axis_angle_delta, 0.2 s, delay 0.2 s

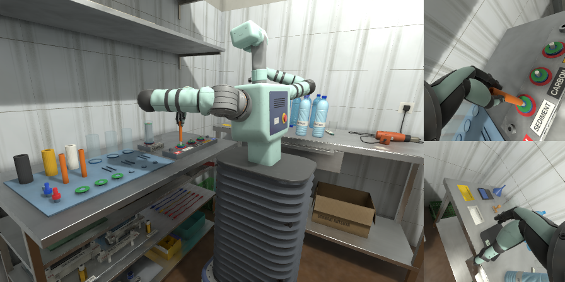R 269 -506 313, 0 0 -100, 50 -87 1, 81, tips 13 -10 103, 18 89 104, 3 90 105. L 492 19 173, 3 2 -100, -96 26 -2, 11, tips 13 -27 104, 20 -48 105, 5 -51 105. Base. Camera -337 857 393, 56 -78 -26, -81 -59 3

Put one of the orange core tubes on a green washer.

right position: 0.0 0.0 0.0
left position: 0.0 -0.1 -0.5; rotation: 0.96 -0.28 0.04 0.3; gripper: 0.0; thumb: 0.0 -1.3 -0.4; index: -0.1 0.6 -0.2; middle: 0.0 0.8 -0.3
base: 0.0 0.0 0.0
